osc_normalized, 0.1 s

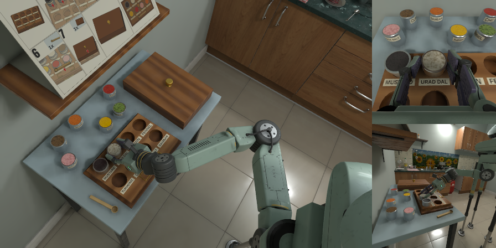R 789 -162 824, 79 -21 -58, -26 -97 0, 54. Base. Camera 535 190 1775, 5 -50 -86, -94 -32 13

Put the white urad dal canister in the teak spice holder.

[0.000, 0.000, 0.000, 0.000, 0.000, 0.000, -0.10, 0.000, 0.000, 0.000]
